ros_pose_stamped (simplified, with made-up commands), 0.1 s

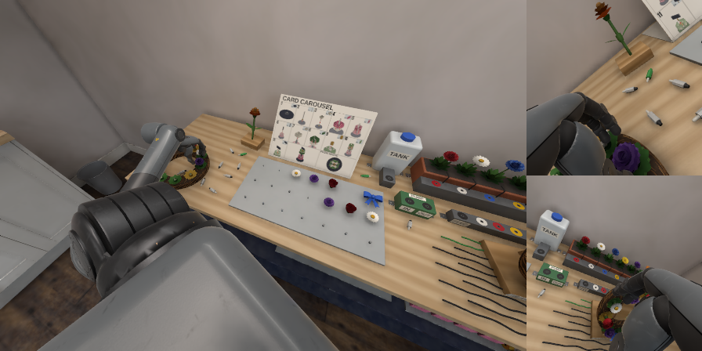R 520 -311 420, 0 0 -100, 100 0 0, 96, tips 17 -13 122, 29 106 123, 6 107 125, -18 107 121. L 302 675 92, 1 0 -100, -94 -35 -1, 46, tips 17 -15 123, 26 -78 125, 6 -78 125, -13 -41 65. Base. Head 45 50. Camera 105 55 649, 46 46 -77, 71 -71 0
right_pose: {position: {x: 0.5198, y: -0.3114, z: 0.4195}, orientation: {x: -0.707, y: -0.707, z: 0.000, w: 0.000}}
right_gripper: {position: 0.0960}
right_thumb: {thumb_x: 0.0168, thumb_y: -0.0127, thumb_z: 0.1219}
right_index: {index_x: 0.0291, index_y: 0.1060, index_z: 0.1235}
right_middle: {middle_x: 0.0056, middle_y: 0.1070, middle_z: 0.1246}
right_ring: {ring_x: -0.0180, ring_y: 0.1068, ring_z: 0.1211}
left_pose: {position: {x: 0.3019, y: 0.6754, z: 0.0922}, orientation: {x: -0.821, y: 0.571, z: -0.004, w: 0.000}}
left_gripper: {position: 0.0464}
left_thumb: {thumb_x: 0.0169, thumb_y: -0.0151, thumb_z: 0.1234}
left_index: {index_x: 0.0264, index_y: -0.0778, index_z: 0.1246}
left_middle: {middle_x: 0.0056, middle_y: -0.0782, middle_z: 0.1247}
left_ring: {ring_x: -0.0132, ring_y: -0.0409, ring_z: 0.0648}
base: {forward: 0.0000, left: 0.0000, turn_left: 0.000}
head: {pan: 0.785, tilt: 0.871}

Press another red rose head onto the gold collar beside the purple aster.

right_pose: {position: {x: 0.5198, y: -0.3118, z: 0.4194}, orientation: {x: -0.707, y: -0.707, z: 0.000, w: 0.000}}
left_pose: {position: {x: 0.3139, y: 0.6578, z: 0.1191}, orientation: {x: -0.824, y: 0.567, z: -0.004, w: 0.000}}
left_gripper: {position: 0.0462}
left_thumb: {thumb_x: 0.0172, thumb_y: -0.0154, thumb_z: 0.1234}
left_index: {index_x: 0.0262, index_y: -0.0777, index_z: 0.1246}
left_middle: {middle_x: 0.0056, middle_y: -0.0780, middle_z: 0.1247}
left_ring: {ring_x: -0.0133, ring_y: -0.0402, ring_z: 0.0663}
head: {pan: 0.784, tilt: 0.871}
